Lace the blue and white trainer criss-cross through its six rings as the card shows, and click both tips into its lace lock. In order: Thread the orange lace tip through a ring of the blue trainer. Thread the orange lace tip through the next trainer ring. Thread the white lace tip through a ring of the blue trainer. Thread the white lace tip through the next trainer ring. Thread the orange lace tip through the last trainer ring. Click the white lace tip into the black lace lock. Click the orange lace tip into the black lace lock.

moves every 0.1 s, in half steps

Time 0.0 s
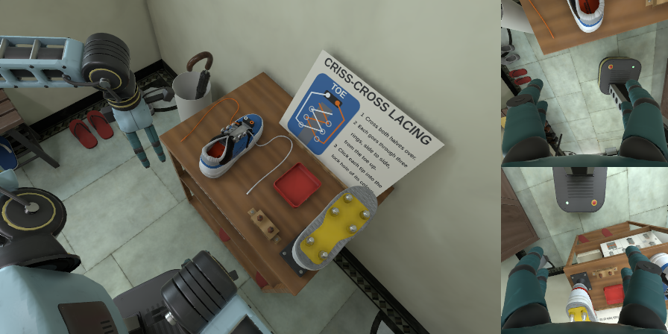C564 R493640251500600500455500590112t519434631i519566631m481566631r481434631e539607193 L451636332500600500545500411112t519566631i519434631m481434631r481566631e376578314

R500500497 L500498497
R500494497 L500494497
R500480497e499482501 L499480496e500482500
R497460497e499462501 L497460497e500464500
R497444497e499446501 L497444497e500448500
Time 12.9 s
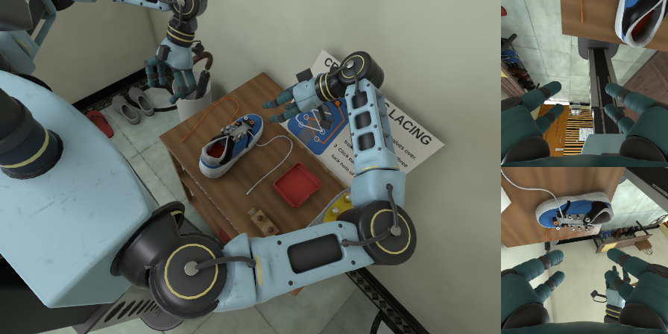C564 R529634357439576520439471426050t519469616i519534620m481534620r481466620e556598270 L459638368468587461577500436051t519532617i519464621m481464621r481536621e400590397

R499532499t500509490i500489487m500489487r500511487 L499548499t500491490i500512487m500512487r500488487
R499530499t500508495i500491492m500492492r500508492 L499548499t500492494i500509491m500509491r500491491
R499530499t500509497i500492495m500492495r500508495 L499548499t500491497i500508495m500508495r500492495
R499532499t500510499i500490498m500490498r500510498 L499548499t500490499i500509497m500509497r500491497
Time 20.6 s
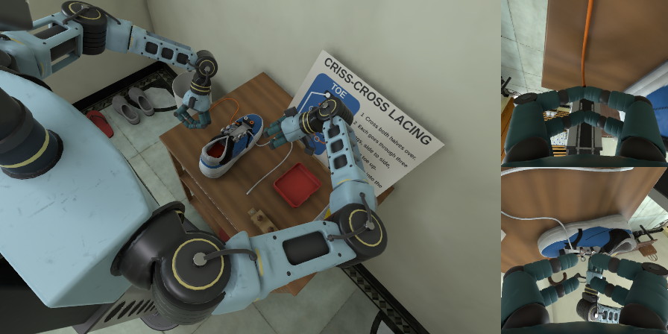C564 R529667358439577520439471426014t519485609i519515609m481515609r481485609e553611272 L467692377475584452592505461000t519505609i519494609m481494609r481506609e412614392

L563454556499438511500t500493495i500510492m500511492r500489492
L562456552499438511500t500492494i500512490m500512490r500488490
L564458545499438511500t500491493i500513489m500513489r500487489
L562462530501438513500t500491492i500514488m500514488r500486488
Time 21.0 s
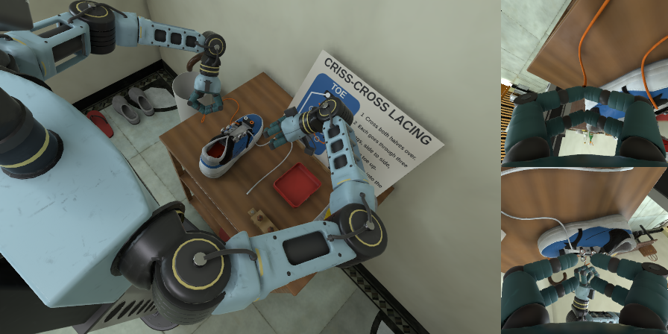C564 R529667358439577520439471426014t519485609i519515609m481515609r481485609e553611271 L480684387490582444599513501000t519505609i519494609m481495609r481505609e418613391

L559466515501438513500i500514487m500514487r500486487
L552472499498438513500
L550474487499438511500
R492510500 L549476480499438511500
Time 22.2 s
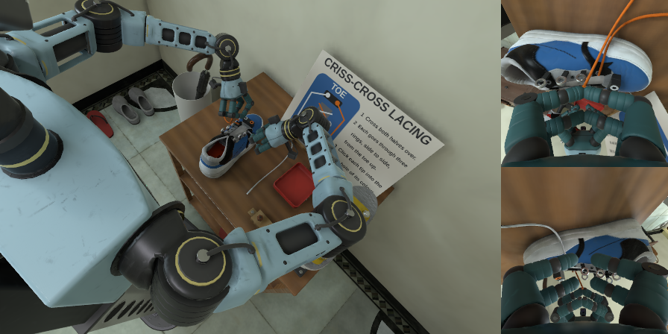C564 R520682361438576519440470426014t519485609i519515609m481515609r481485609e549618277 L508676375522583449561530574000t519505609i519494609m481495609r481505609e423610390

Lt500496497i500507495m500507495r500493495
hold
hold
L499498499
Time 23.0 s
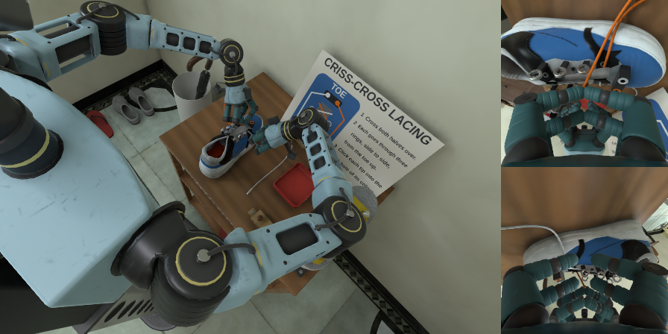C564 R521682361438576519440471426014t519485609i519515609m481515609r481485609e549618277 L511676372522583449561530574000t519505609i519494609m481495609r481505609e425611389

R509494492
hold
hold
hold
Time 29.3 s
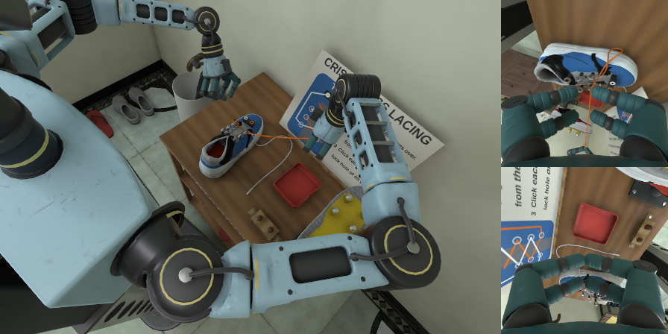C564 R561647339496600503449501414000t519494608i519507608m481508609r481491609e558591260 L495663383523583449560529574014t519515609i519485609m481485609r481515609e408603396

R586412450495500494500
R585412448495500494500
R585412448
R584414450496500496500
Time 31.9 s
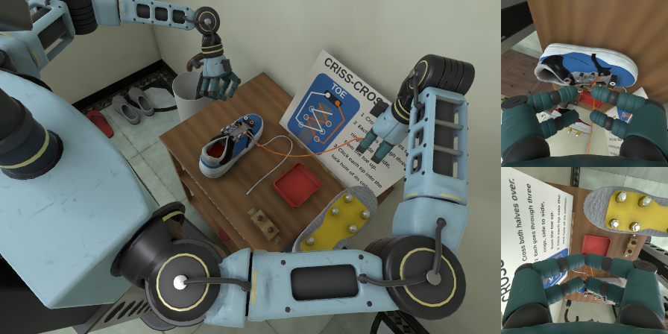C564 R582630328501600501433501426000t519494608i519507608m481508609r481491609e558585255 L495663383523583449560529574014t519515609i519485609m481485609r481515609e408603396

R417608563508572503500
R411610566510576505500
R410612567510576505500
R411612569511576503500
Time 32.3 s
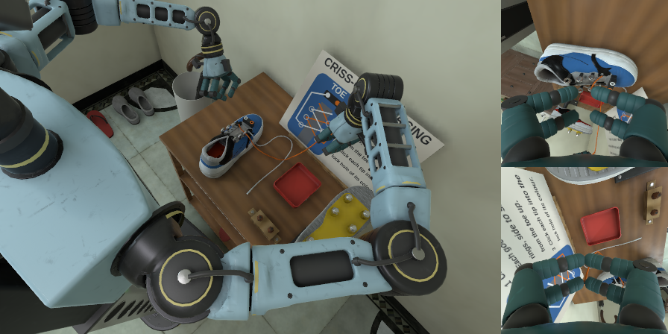C564 R569646338500600505410502457000t519494608i519507608m481508609r481491609e558590260 L495663383523583449560529574014t519515609i519485609m481485609r481515609e408603396

R411612571511576503500
R412612570511576503500
R408612566512576505500
R409612557512572505500
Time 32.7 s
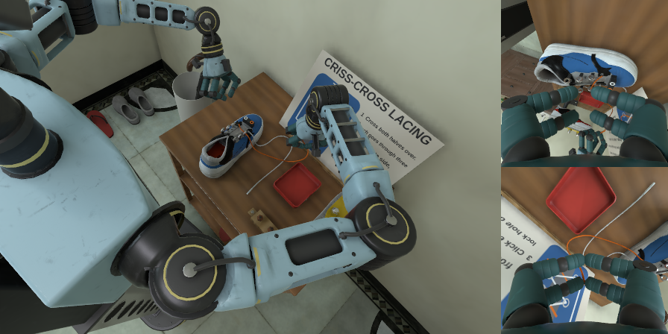C564 R553668352502599510400502506000t519494608i519507608m481508609r481491609e556598270 L495663384523583449560529574014t519515609i519485609m481485609r481515609e408603396

R411606542507552505500
R416600524501530501500
R423594507496512501500e475540544
R424592493496502501500e477538537
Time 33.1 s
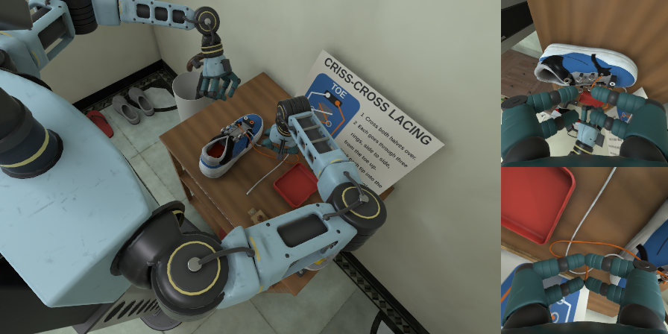C564 R541683357503599510403500524000t519494608i519507608m481508609r481491609e552606279 L495663384523583449560529574014t519515609i519485609m481485609r481515609e408603396

R426588483494500503500
R427582472494500503500
R434566457491500502500
R442548441491500502500
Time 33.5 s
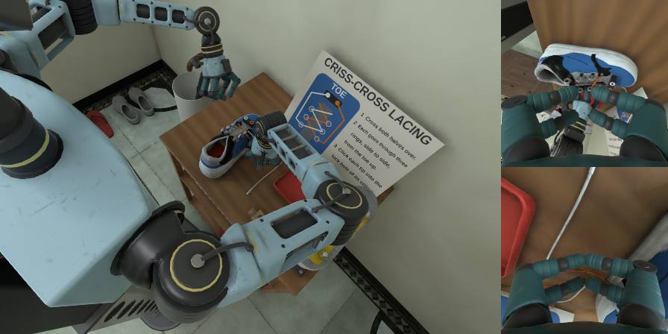C564 R527699352502600505403500524000t519494608i519507608m481508609r481491609e549612282 L495663384523583449560529574014t519515609i519485609m481485609r481515609e408603396

R453532429491500502500
R459524421491500502500
R459518418491500502500
R462516421490500504500
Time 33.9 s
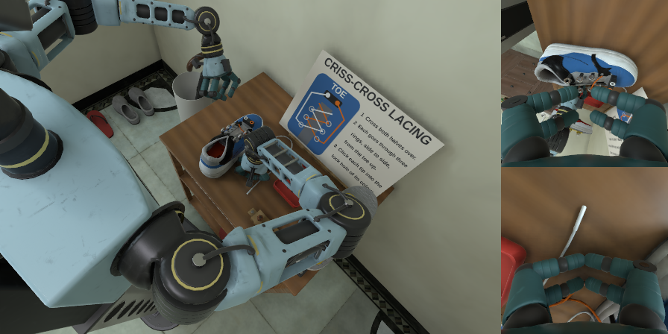C564 R520703339500600501403500524000t519494608i519507608m481508609r481491609e550614277 L495663383523583449560529574014t519515609i519485609m481485609r481515609e408603396

R466514429491500502500
R472512442491500502500
R482506462
hold
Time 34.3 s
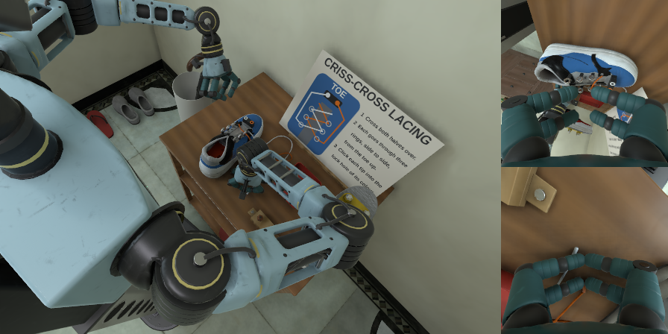C564 R515705330499600497403500524000t519494608i519507608m481508609r481491609e551616273 L495663383523583449560529574014t519515609i519485609m481485609r481515609e408603396

hold
R499500499
hold
hold
hold
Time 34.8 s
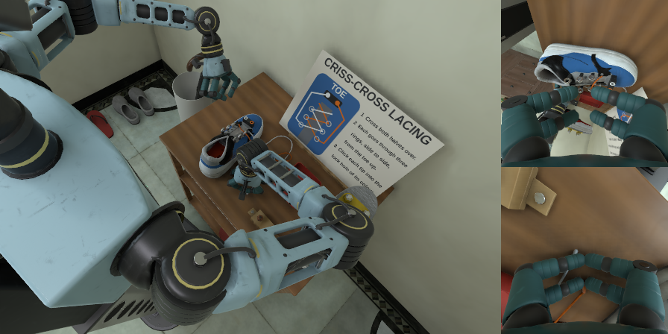C564 R515705330499600496403500524000t519494608i519507608m481508609r481491609e551616273 L495663383523583449560529574014t519515609i519485609m481485609r481515609e408603396

Rt500499500i500500499m500499498r500502498
Rt500496500i500503500m500502499r500499499
Rt500493501i500507501m500506500r500495500
Rt500493501i500507501m500506500r500494500
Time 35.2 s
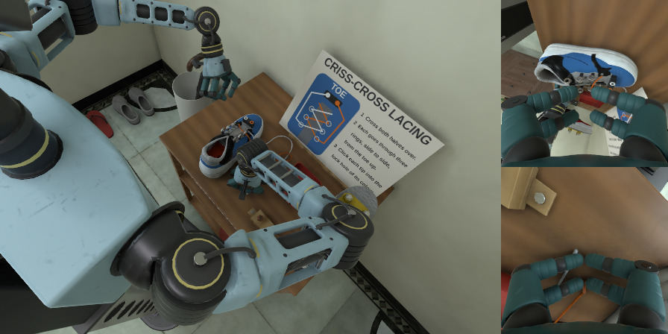C564 R515705330499600496403500524003t519490608i519509608m481510609r481490609e551616273 L495663384523583449560529574014t519515609i519485609m481485609r481515609e408603396

Rm500506501r500494501
Rt500496501i500503500m500503500r500497500
hold
Rt500497501
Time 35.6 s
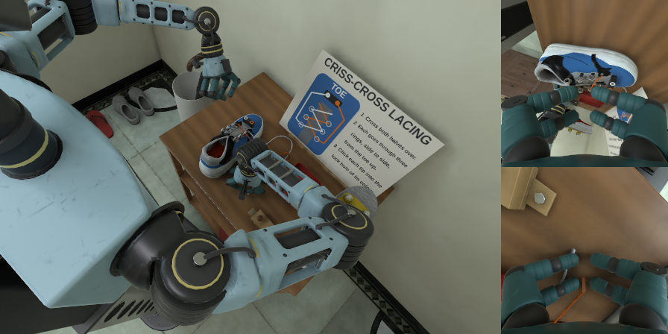C564 R515705330499600496403500524013t519485609i519515609m481515609r481485609e551616273 L495663384523583449560529574014t519515609i519485609m481485609r481515609e408603396

hold
hold
R499496499499494501500
R500486500497484503500
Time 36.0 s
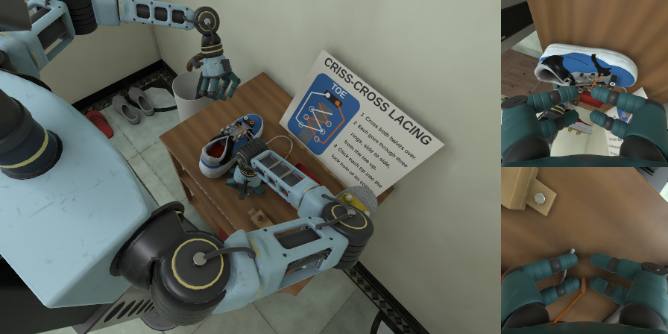C564 R515705329499600496403500523015t519484609i519515609m481515609r481485609e551616273 L495663384523583449560529574014t519515609i519485609m481485609r481515609e408603396

R501474499495466507500e505476509
R504464499492446509500t500501500e506470510
R507462499488420513500
R510468502483398517500
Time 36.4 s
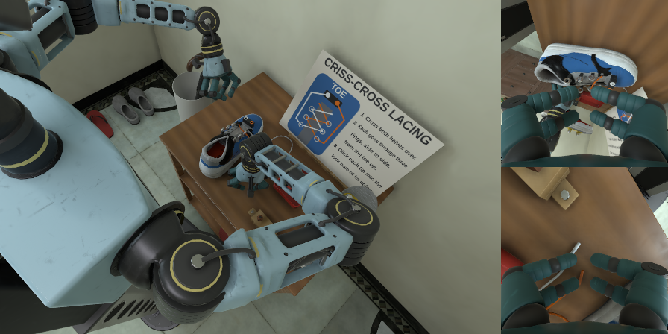C564 R516700329496600491400496496015t519484609i519515609m481515609r481485609e552611274 L495663383523583449560529574014t519515609i519485609m481485609r481515609e408603396

R511476503479382521500
R510482505476374521500
R508488506482372524500
R504494504488374532500
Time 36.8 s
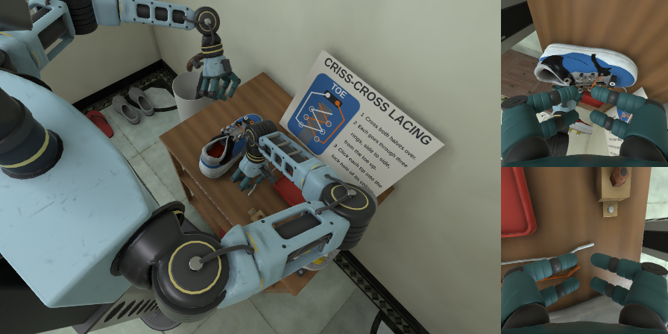C564 R518696330495597477422482440014t519484609i519515609m481515609r481485609e550609281 L495663384523583449560529574014t519515609i519485609m481485609r481515609e408603396

R501498504493376544500
R500502503496378549500
R500504506497378551500
R498506507497378551500
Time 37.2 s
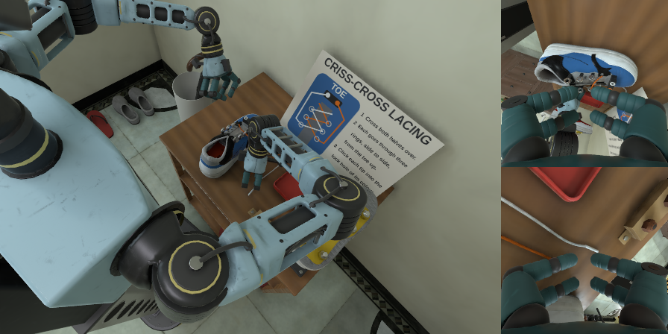C564 R518696331490594467498466406014t519484609i519515609m481515609r481485609e548611285 L495663383523583449560529574014t519515609i519485609m481485609r481515609e408603396

R498508507497378551500
R495510507498378552500
R495510507497380554500
R495510507498380552500
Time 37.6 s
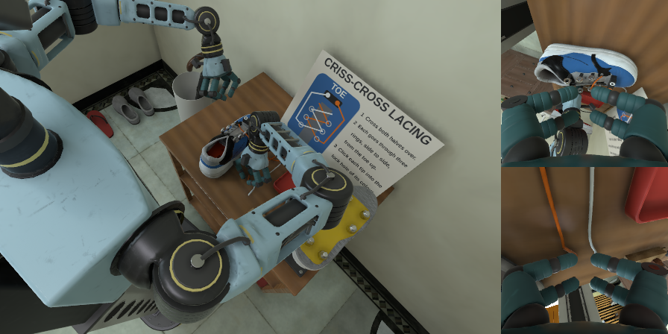C564 R517698332489590457569476432014t519484609i519515609m481515609r481485609e544614290 L495663384523583449560529574014t519515609i519485609m481485609r481515609e408603396

R495508507497388548500
R495506507499402541500
R497504503498430528500
R499502501499460517500
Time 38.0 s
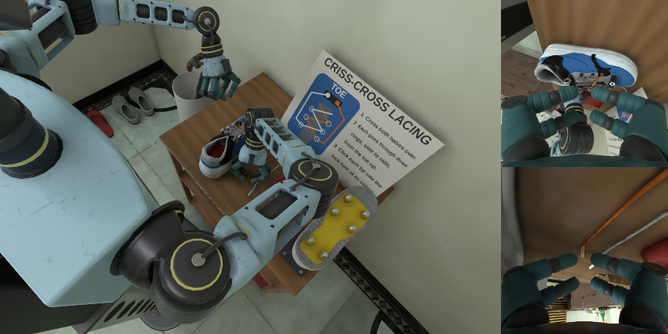C564 R517699333494587451599497483014t519484609i519515609m481515609r481485609e539616295 L495663384523583449560529574014t519515609i519485609m481485609r481515609e408603396

hold
hold
hold
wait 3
R502500496
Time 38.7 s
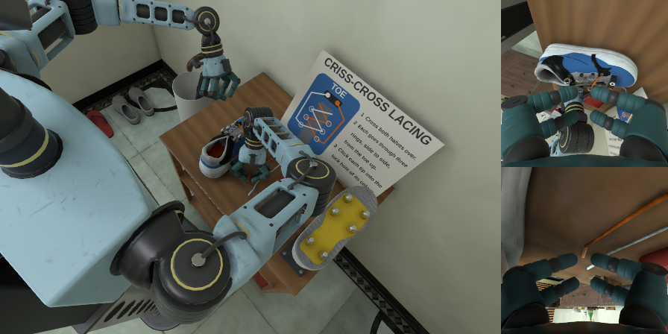C564 R517699334495586450600500490014t519484609i519515609m481515609r481485609e539616296 L495663384523583449560529574014t519515609i519485609m481485609r481515609e408603396

hold
hold
hold
hold
R499502490
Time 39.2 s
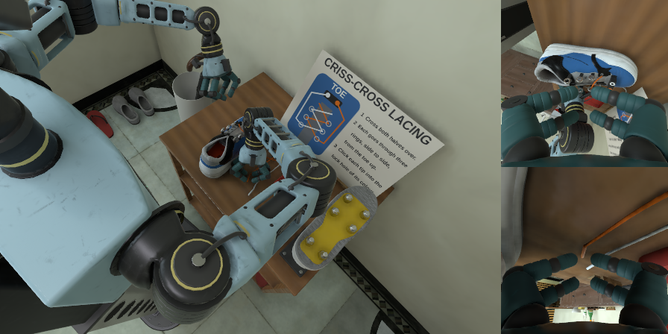C564 R517700333495586450600500490014t519484609i519515609m481515609r481485609e539616296 L495663384523583449560529574014t519515609i519485609m481485609r481515609e408603396

R498506486
R499512484
R499514490
R499516496
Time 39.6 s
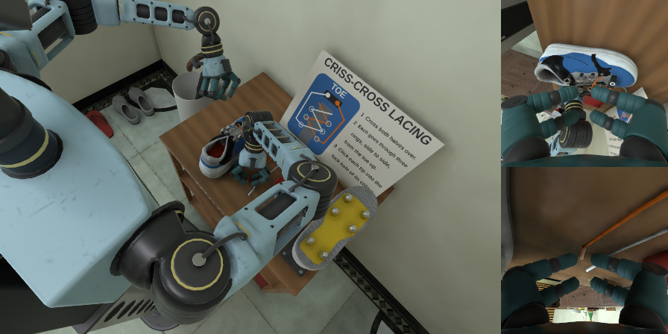C564 R517701331495586450599500490014t519484609i519515609m481515609r481485609e539617295 L495663384523583449560529574014t519515609i519485609m481485609r481515609e408603396

R499514499
R499510499
hold
Rt500500501
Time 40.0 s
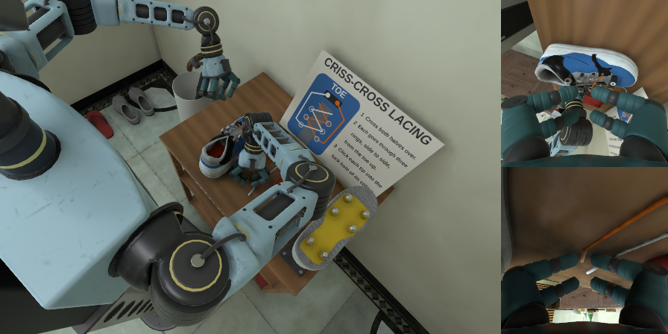C564 R517702331495587451600500490013t519485608i519515608m481515609r481485609e539617295 L494663383523583449560529574014t519515609i519485609m481485609r481515609e408603396

hold
hold
R501504501t500504501i500496501m500495500r500505500
R502502509
R504500510t500504501r500505500
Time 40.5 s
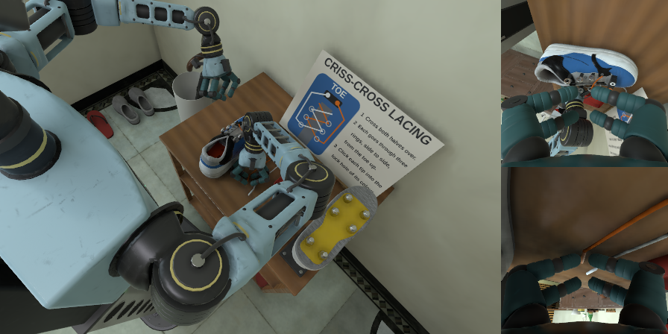C564 R517702332495587451600500490006t519489608i519512608m481512609r481489609e539617295 L495663384523583449560529574014t519515609i519485609m481485609r481515609e408603396

R501500507t500504501i500496501m500495500r500505500
Rt500504501i500496501m500495500r500505500
Rt500504501i500496501m500495500r500505500
R500500497t500504500i500496500m500495500r500504500
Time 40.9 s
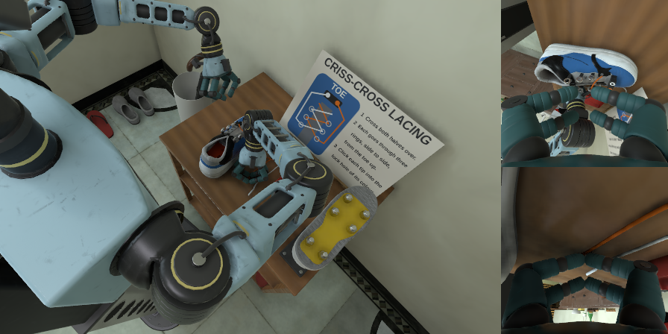C564 R517702333495587450600500490000t518493609i519508609m481507609r481493609e538617296 L495663384523583449560529574014t519515609i519485609m481485609r481515609e408603396

Rt500502499i500497499m500497498r500503498
Rt500504497i500493496m500493495r500507495
Rt500503498i500496497m500494496r500506496
Ri500495497m500494496r500506496
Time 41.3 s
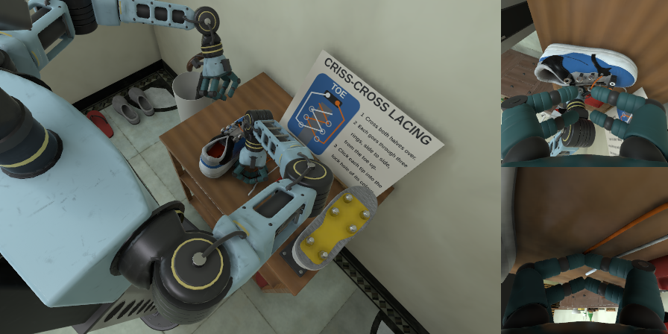C564 R518702333495586450600500490000t519495609i519506609m481506609r481494609e538617296 L495663384523583449560529574014t519515609i519485609m481485609r481515609e408603396

Rt500504498m500494496r500506496
Rt500504497i500494496m500493495r500507495
Ri500493495
R500496497t500505496m500492494r500508494
R499486496t500504497m500493495r500507495
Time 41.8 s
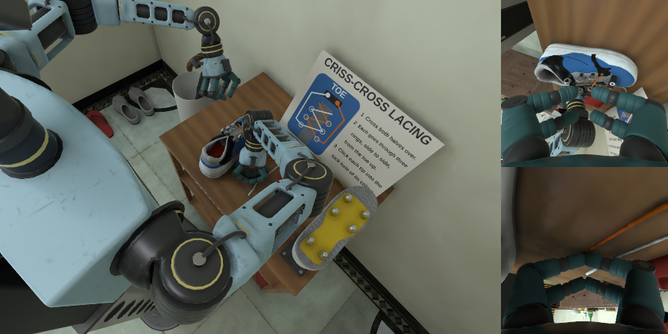C564 R518702333495586450600500490000t519495609i519506609m481506609r481495609e538617296 L495663384523583449560529574014t519515609i519485609m481485609r481515609e408603396

R500476500499506499500
R500464506497518497500
R504460513495532497500
R505456520492546497500
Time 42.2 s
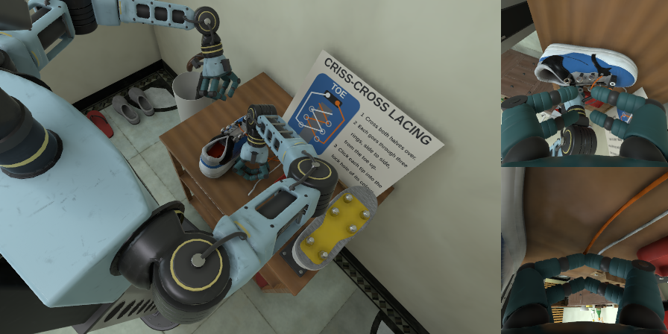C564 R518696335490586449598499479000t519495609i519506609m481506609r481495609e539615296 L495663384523583449560529574014t519515609i519485609m481485609r481515609e408603396

R506458524489556497500
R506458527488562495500
R507458529486562494500
R508458530486562494500t500505496i500492494m500491493r500509493
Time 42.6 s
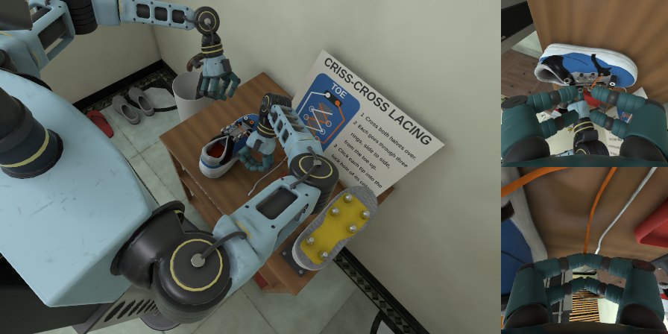C564 R519689340474582450584493446000t519495609i519506609m481506609r481495609e539614297 L495663384523583449560529574014t519515609i519485609m481485609r481515609e408603396

R508460530488562495500t500506495i500490493m500490492r500510492
R508460530488562495500t500507494i500489491m500489491r500512491
R508460530488562495500t500508493i500488489m500488489r500513489
R507460532488560495500t500509492i500486488m500486488r500514488
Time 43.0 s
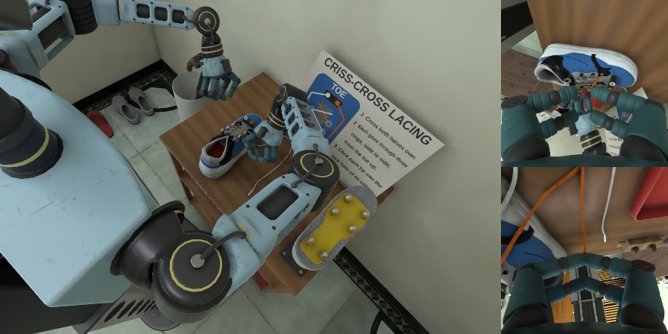C564 R520682345459580456558486420000t519495609i519506609m481505609r481495609e539613297 L495663384523583449560529574014t519515609i519485609m481485609r481515609e408603396

R505462533488560495500m500486487r500514487
R500464533488562495500
R495468531488562495500
R490474528488562495500
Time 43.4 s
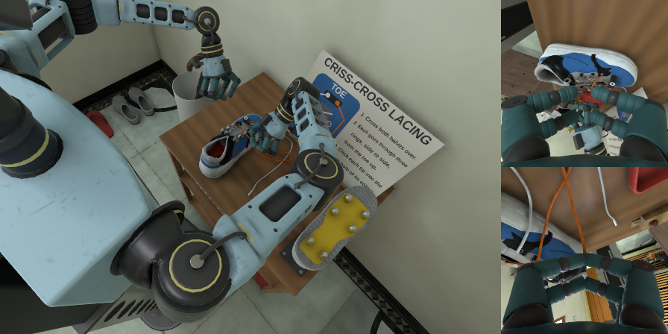C564 R520677352447578467526477406000t519495609i519506609m481505608r481495609e539611297 L495663384523583449560529574014t519515609i519485609m481485609r481515609e408603396

R487478525488562495500
R486482523488562495500t500508493i500487489m500487489r500513489
R486484523488562495500t500506496i500491493m500491493r500509493
R483484523488562495500t500505496i500492494m500492494r500508494
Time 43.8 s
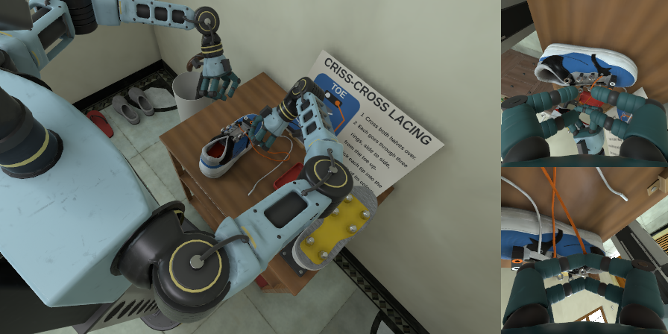C564 R517674357440578481490470405000t519495609i519506609m481505609r481495609e543610293 L495663384523583449560529574014t519515609i519485609m481485609r481515609e408603396

R482484524488562495500t500504497i500493495m500493495r500507495 L495510494497500500500
R482486524488562495500t500505496i500492494m500492494 L487528488493498498500
R482488524489562494500r500508494 L480548483487496498500
R482492524489560494500t500506496i500491493m500491493r500509493 L477556480485494495500
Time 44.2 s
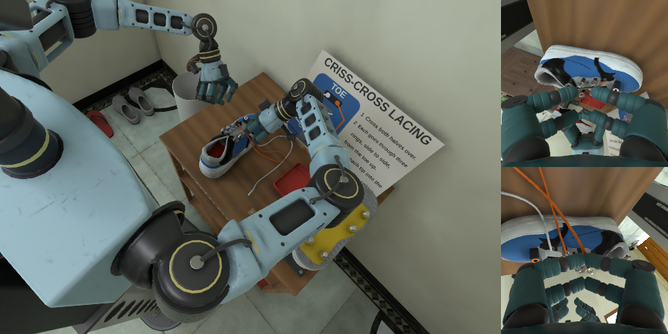C564 R514672362440580498456464418000t519495609i519506609m481506609r481495609e546609289 L493668382524580445560532574014t519515609i519485609m481485609r481515609e406606396

R469494528492550497500t500507495i500490492m500489492r500511492e507490493 L477560480485494495500
R448500535494530500500t500508494i500488490m500488490r500512490 L477560480485496495500
R437504537t500508493i500487489m500487489r500513489 L480550483487496498500
R437508537i500488490m500488490 L488530489
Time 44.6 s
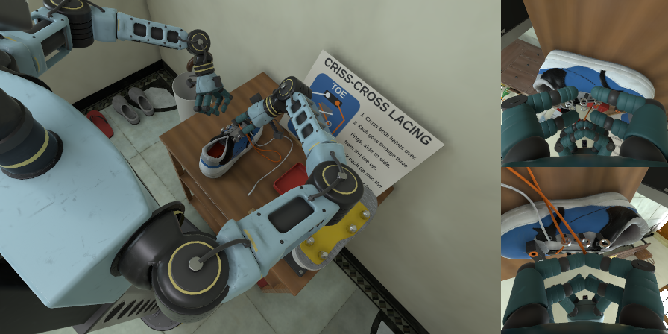C564 R508672367441580505442462428000t519495609i519506609m481505609r481495609e546608290 L490677379527575440559537572014t519515609i519485609m481485609r481515609e403612394

R453506526t500507495i500489492m500489492r500510492 L495512494
R474504513t500504497i500493495m500493495r500507495
hold
hold
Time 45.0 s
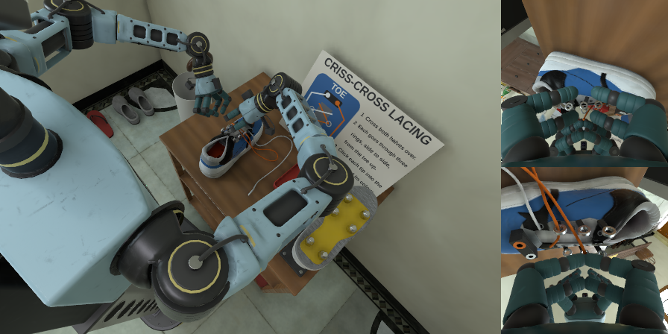C564 R502673371441580506442462428000t519495609i519506609m481506609r481495609e543609294 L489678378528574439558538572014t519515609i519485609m481485609r481515609e403613394

hold
R499498499
hold
hold
R497498497
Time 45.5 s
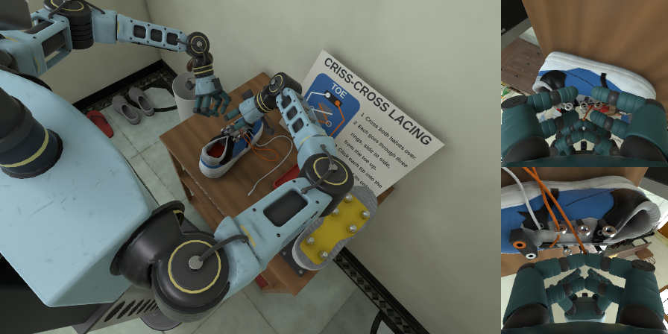C564 R502673371441580506442462428000t519495609i519506609m481506609r481495609e543609294 L489678378527574439558538572014t519515609i519485609m481485609r481515609e403613394

L501498499
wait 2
L499498499
hold
R500500497
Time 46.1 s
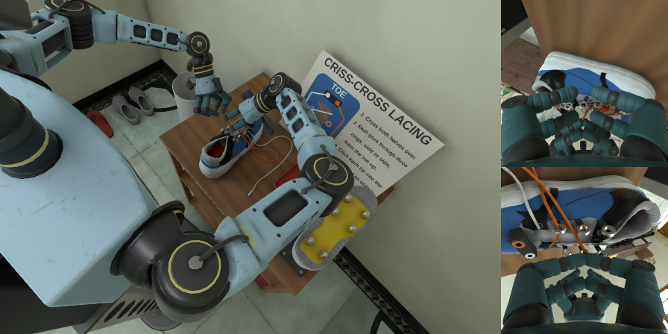C564 R501673371441580506442462428000t519495609i519506609m481506609r481495609e543609294 L489678379527574439558538572014t519515609i519485609m481485609r481515609e403613394

R497508494 L500502494
R495518491 L502506490
R494524490 L505510485
R495524491 L507514483
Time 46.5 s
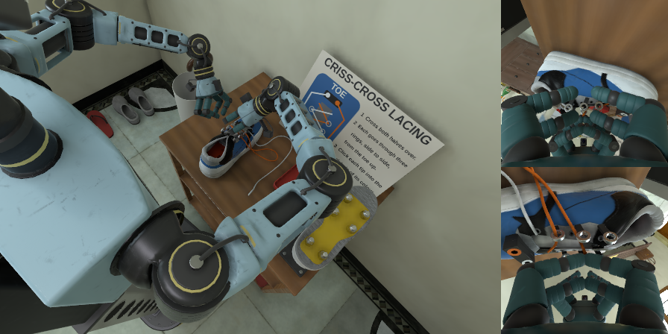C564 R501675370441580506442462428000t519495609i519506609m481506609r481495609e543610294 L490679378527574439558538572014t519515609i519485609m481485609r481515609e404613394

R495518494 L507516481
R495512494 L507516481500498500500
R495506497 L507516481
R494502500 L507514481
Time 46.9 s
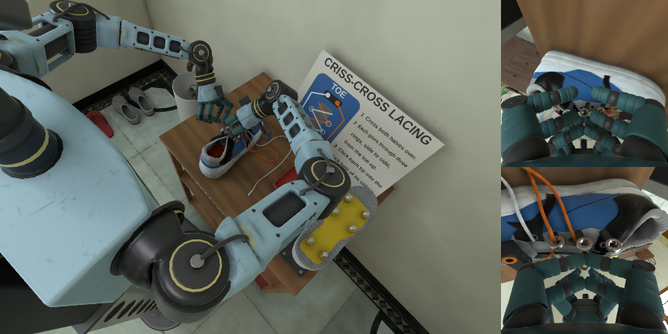C564 R500678370441580506442462428000t519495609i519506609m481506609r481495609e542612293 L491682374528574439558538572014t519515609i519485609m481485609r481515609e405615393

R490500504 L507512483
R487500506 L508508485
R485498508 L508504488
R485498508 L508502491
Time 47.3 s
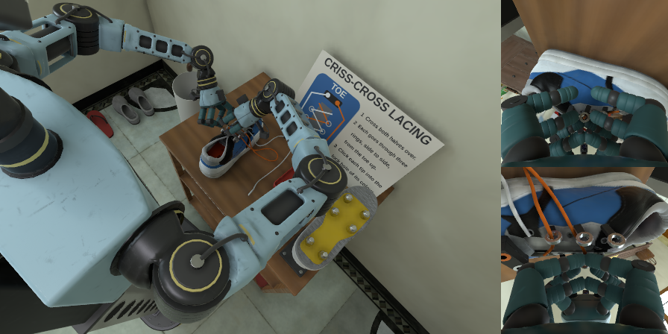C564 R498678371441580506442462428000t519495609i519506609m481506609r481495609e541612295 L492684372528574439558538572014t519515609i519485609m481485609r481515609e406616393

R485498508 L506500492
R488498508 L505500493
hold
R496498501
